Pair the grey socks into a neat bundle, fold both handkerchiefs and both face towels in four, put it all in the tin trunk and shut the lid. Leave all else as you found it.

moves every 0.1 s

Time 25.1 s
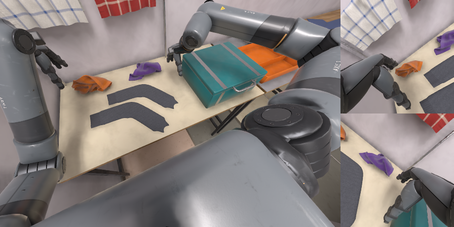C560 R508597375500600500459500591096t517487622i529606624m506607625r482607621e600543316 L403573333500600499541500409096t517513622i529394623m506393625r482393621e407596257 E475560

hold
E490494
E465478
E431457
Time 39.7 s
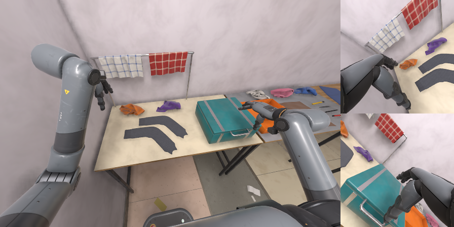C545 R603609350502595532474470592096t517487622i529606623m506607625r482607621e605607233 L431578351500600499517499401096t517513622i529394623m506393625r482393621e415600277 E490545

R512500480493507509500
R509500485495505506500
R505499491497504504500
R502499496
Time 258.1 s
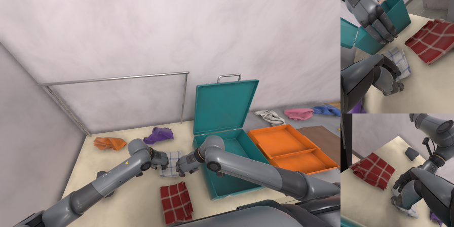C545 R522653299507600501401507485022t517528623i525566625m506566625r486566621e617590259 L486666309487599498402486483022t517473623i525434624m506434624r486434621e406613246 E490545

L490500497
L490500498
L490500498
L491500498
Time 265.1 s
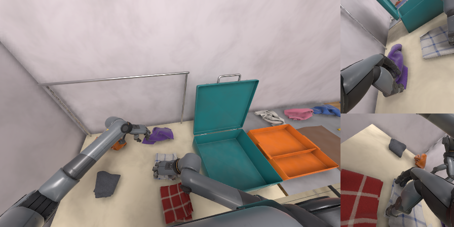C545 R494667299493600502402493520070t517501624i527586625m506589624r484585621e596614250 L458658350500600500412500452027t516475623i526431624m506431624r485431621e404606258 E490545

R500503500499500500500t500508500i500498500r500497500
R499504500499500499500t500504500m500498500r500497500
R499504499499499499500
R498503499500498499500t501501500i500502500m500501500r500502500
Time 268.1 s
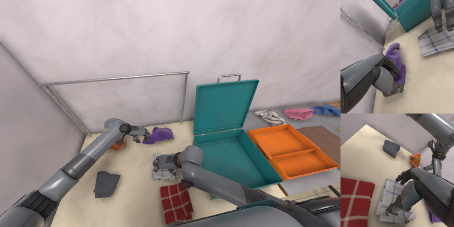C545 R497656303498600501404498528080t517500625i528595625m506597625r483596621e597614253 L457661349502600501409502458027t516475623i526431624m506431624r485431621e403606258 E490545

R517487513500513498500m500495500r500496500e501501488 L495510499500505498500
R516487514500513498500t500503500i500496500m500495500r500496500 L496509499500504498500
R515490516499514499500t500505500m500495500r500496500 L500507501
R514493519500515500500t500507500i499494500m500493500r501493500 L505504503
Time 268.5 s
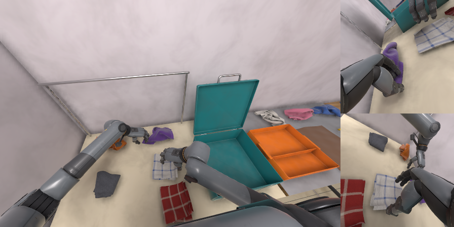C545 R504651309500600500412500547071t517503624i528591625m506591625r484590621e598614248 L456665349504600501408504462027t516475623i526431624m506431624r485431621e404606259 E490545

R514494520500515500500t500509500i499491500m500495500r500495500 L508503503
R514494520500515499500t500505500i499490500m500493500r501494500 L508503503
R512494519500515499500t500508500i499491500r500495500 L505506502
R508495518500515500500t500503500i500496500m500495500r500495500 L502507500
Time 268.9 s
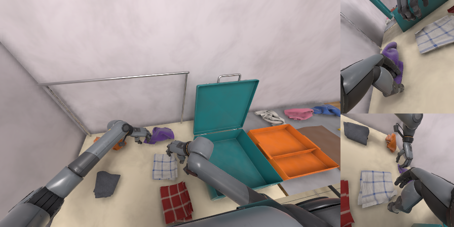C545 R509648318500600499425500566053t517512624i527579625m506583625r484583621e595615246 L458667350504600501408504462027t516475623i526431624m506431624r485431621e406607260 E490545

R504497511500510500500t500503500i500497500m500495500r500495500 L500505499
Rt500503500m500495500r500496500
Rt500499500m500499500r500497500
Rt500504499i500497499m500499499
Rt500502500i500500499m500499500 Lm500499501
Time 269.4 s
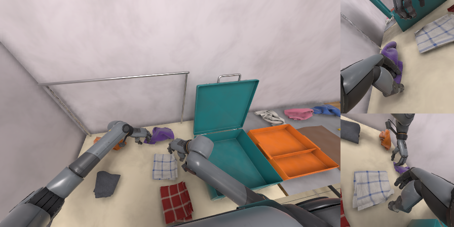C545 R509648319500600499429500570046t517515623i526576625m506579624r485578621e593616246 L459667350504600501408504462027t516475623i526431624m506432624r485431621e406607260 E490545

Rt500503500i500499500 Lt500498500i500502500m500501500r500502500
Rt499501500i500501500 Lt501496500i500501500m500500501r500505500
Lt500499500i500501500m500502500r500502500
Lt501497500i500501500m500501500r500504500
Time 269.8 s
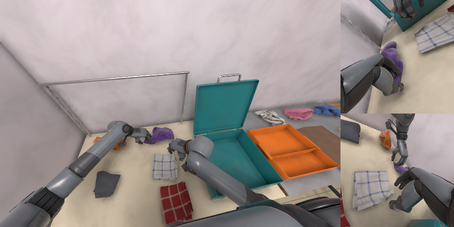C545 R509648319500600500429500570044t517516623i526577624m506578625r485578621e593616246 L459667350504600501408504462024t517472623i525432624m506432624r486434621e406607260 E490545

Lt501493498i500504499m500502499r500503500
Lt500499500i500503500m500503500r500501500
Lt500497499i500502500m500501500r500502500
Lt499503501i500500501r500499500
Lt500499500i500501500r500502500
Lt500494499i500504499m500502500r500502500
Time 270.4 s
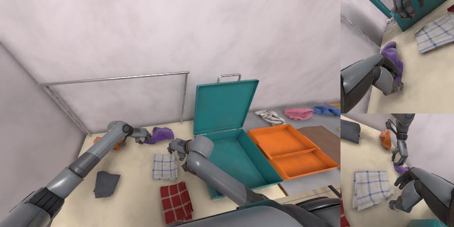C545 R509648319500600500429500570045t516516623i526577624m506578625r485578621e593616246 L459667350504600501408504462018t517470623i525435625m506434624r486437621e406607260 E490545

Lt500499501i500502500m500504501r500501500
hold
Lt500499500i500501500m500501500r500503500
R500500501 Lt501490497i499506498m500502498r500504500
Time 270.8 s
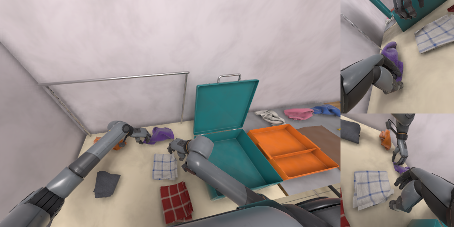C545 R509648319500600500429500570045t516516623i526577624m506578625r485578621e593616246 L459667350504600501408504462014t517468624i525438624m506437625r486439621e406607260 E490545

Lt501486496i499508498m500503499r500504500
Lt501486496i499508498m500504499
hold
L500501500t501493497i500505498m500503499r500502500
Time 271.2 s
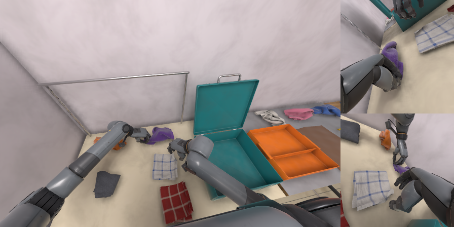C545 R510648320500600500429500570045t516516623i526577624m506578625r485578621e593616246 L459667350504600501408504462000t517455620i524444623m506440623r486442621e406607260 E490545

Li500506498m500503499
Lr500502500
Lt501494498
Lm500501500
hold
Li499507498m500501500r500501500
Lt502493497
Lm500502500
Lr500501500
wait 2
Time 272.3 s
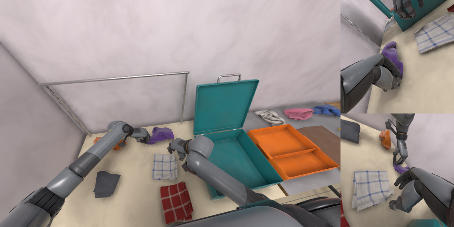C545 R510648320500600500429500570045t516516623i526577624m506578625r485578621e593616246 L459668350504600501408504462000t517454620i524445623m506444623r487446621e406607260 E490545

L500495500t502492497
L500490500
L499488500i499507497m500501500
L500488500i499508497r500501500
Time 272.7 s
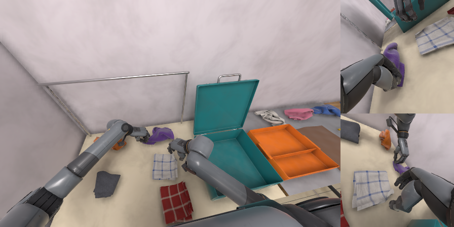C545 R510648320500600499429500570045t516516623i526577624m506578625r485578621e594616246 L458664350503600501408504462000t517454620i524445623m506444623r487446621e405606260 E490545

L501492500t500505503i500502501m500501502r501506500
Li500501501m500502502
Lt500503502i500503500m500503501
Lt500501501m500500499r500498499
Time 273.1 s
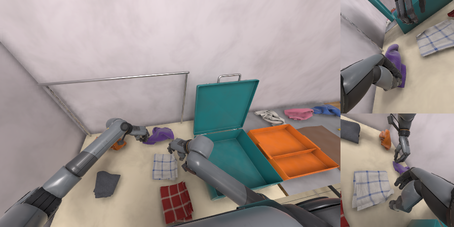C545 R510648320500600500429500570045t516516623i526577624m506578625r485578621e593616246 L459662350504600501408504462000t517459623i524446625m506446625r487452621e405606260 E490545

L500500500500501500500t501498499m500500499
L502501500500505500500t501500500i500500499m500498500r500495500
L503501499500509500500t500502500i500498500r500495501
L504501499500511500500t500510501i501492501m500492501r499492500
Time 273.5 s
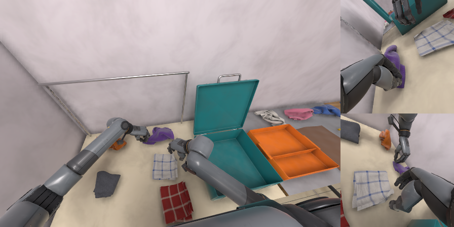C545 R510648320500600500429500570045t516516623i526577624m506578625r485578621e594616246 L459663350504600501406504466000t517459623i524446624m506445624r487448621e406605262 E490545

L504501499501511499500t500505501i500497501m500497501r500495500
L504501499500510499500t500508500i501493500m500493500r499492500
L503501499500510500500t500502500i500499500m500499500r500497500
L503501499500511500500t500507500i501493500m500494500r499493500
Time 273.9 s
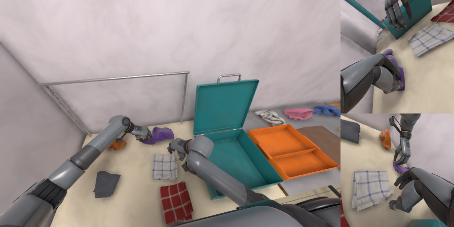C545 R510648320500600500429500570045t516516623i526577624m506578625r485578621e594616246 L461663350504600501401504484012t517467624i525439625m506438624r486439621e407604266 E490545

L504501498500511499500t500502500i500498500m500499500r500498500
L505501499500511499500t500507500i501494500m500494500r499493500
L504502499500510500500t500510500i501490500m500490500r499490500
L503504499500506500500t500514500i501487500m500486500r499490500
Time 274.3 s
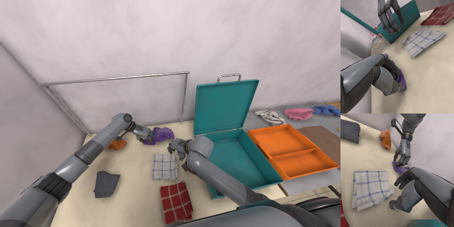C545 R510648320500600500429500570045t516516623i526577624m506578625r485578621e593616246 L462664349505600500400505500026t517475624i525432625m506432625r485431621e410603270 E490545

L503508500t500510500r499491500
L504509500
L504508501
hold
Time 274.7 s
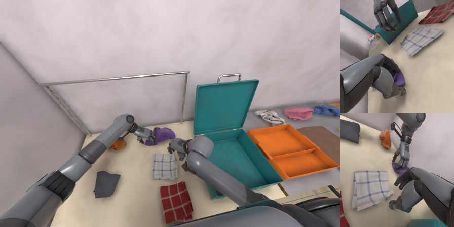C545 R510648320500600500429500570045t516516623i526577624m506578625r485578621e594616246 L464667349506600500400506501045t517484624i526423625m506423624r485422621e412603271 E490545

hold
R500500500 L500502500m500498501
Li500499500
Lt500498500i500502500m500501501r500502500
L501502500t500494499i500503499m500501500r501506500
L502502500t500497500i500502500m500502500r500502500
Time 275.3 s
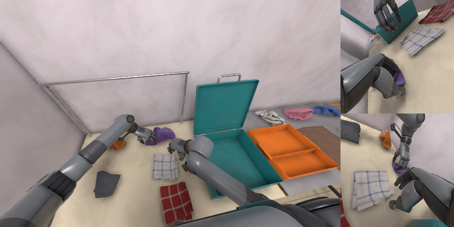C545 R510648320500600500429500570045t516516623i526577624m506578625r485578621e593616246 L464667349506600500400506502042t517482624i526424625m506424624r485424621e412603271 E490545

L502502500t500497500i500502500r500505500
L502502500t501492499i500505500m500502500r500504500
L502502500t501485497i499509499m500504500r500505500
L502502500t501483496i499510498m500505499r500504500
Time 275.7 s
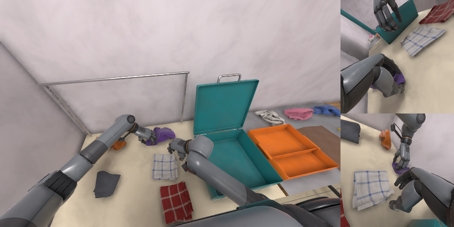C545 R510648320500600500429500570045t516516623i526577624m506578625r485578621e594616246 L465667349506600500400506502032t517476623i526428625m506427624r485429621e412604271 E490545

L502502500t501486497i499509498m500505500r500504500
L502502500i499507499m500505500r500504500
L502502500t500495499m500505500r500504500
L501502500t500496499i500504499m500505500r500505500
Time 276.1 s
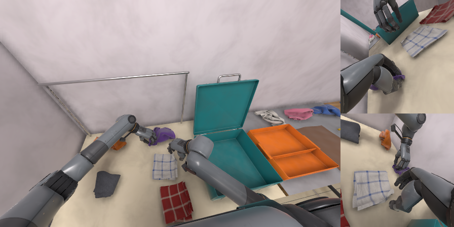C545 R510648320500600500429500570045t516516623i526577624m506578625r485578621e593616246 L466667349506600500400506501008t518460620i525439623m506433623r486434621e413604271 E490545

L501502500t500496499i500504499m500505500r500504500
L501502500t500496499i500504499r500504500
L501502500m500504499
L501502500t501495499i500504499r500503500
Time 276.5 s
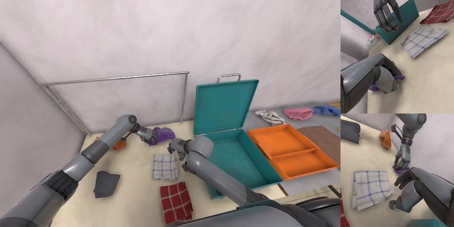C545 R510648320500600500429500570045t516516623i526577624m506578625r485578621e593616246 L467667349506600500400506502003t518458619i525441622m506437623r486439621e413604271 E490545

Lm500503500
Lt501496499m500503500r500502500
Li500504499
Lt500498500i500503500r500502500
Lt500497500i500504500
L500502500t501494498i500506498m500504499
Lt501492497i499507498m500505499r500502500
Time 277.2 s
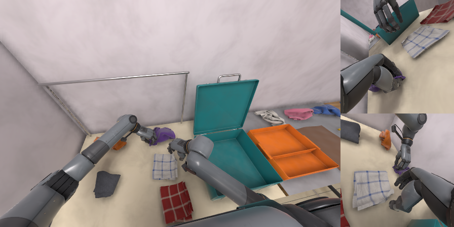C545 R510648320500600500429500570045t516516623i526577624m506578625r485578621e593616246 L468667350506600500400506502001t518458621i525442623m506439623r486442621e413604272 E490545

L501502499
hold
Lt501491497m500504499
L500502500m500504499r500501500
Li499507498
Lm500505499
Lt501490497r500501500
Li499508497
L500502499t501489496m500505498r500502500
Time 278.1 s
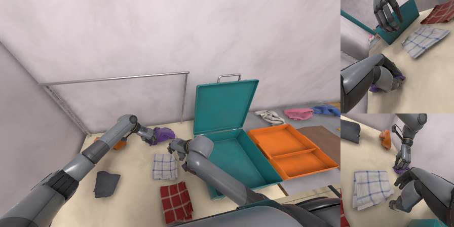C545 R510648320500600500429500570045t516516623i526577624m506578625r485578621e593616246 L468667349506600500400506502000t517458621i524443624m506441624r487445621e413604272 E490545

hold
L500501500
L501494500500497500500
L502485500500494500500
L502480500500493501500
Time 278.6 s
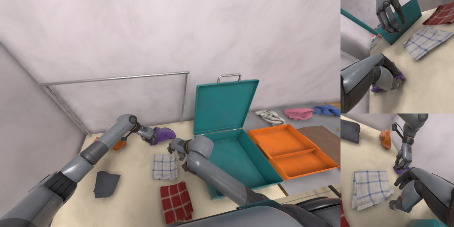C545 R510648320500600499429500570045t516516623i526577624m506578625r485578621e593616246 L469664349506600500400506497000t517458621i524443624m506441624r487446621e412604270 E490545

L502479500500493500500
L502479500499493500500
L502481501499493500500
L502488501
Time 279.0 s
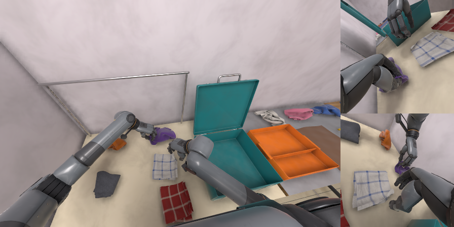C545 R510648320500600500429500570045t516516623i526577624m506578625r485578621e594616246 L470655350505600500401505487000t517458621i524443624m506441624r487446621e409603268 E490545

L500496500
hold
hold
L502486501501494497500
